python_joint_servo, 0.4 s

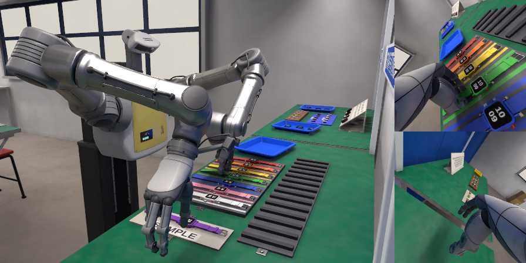R joints 116 84 -124 95 -99 88 -63, 554 -513 109, 0 0 -100, 0 -100 0, 77, tips 11 4 134, 26 98 136, 7 98 136, -11 43 71. L joints 111 25 -107 102 -66 94 -5, 415 39 22, -14 1 -99, 1 -100 -1, 15, tips 16 -35 134, 26 -66 135, 7 -67 135, -11 -47 60. Torso joints 570. Base. Camera 851 -956 444, -47 85 -24, 88 48 -1
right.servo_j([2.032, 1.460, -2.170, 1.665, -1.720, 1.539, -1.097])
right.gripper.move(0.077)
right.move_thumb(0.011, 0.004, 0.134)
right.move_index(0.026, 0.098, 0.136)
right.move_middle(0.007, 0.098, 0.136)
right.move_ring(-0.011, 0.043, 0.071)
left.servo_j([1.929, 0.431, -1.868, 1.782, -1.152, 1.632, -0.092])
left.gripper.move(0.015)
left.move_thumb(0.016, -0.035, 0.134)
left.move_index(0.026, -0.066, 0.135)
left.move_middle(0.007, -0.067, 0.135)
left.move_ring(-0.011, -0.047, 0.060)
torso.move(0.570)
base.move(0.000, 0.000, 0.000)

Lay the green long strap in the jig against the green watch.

right.gripper.move(0.078)
right.move_thumb(0.012, 0.005, 0.134)
right.move_ring(-0.011, 0.044, 0.071)
left.servo_j([1.924, 0.424, -1.869, 1.777, -1.155, 1.630, -0.090])
left.gripper.move(0.000)
left.move_thumb(0.017, -0.046, 0.131)
left.move_index(0.025, -0.060, 0.134)
left.move_middle(0.006, -0.061, 0.133)
left.move_ring(-0.011, -0.046, 0.061)
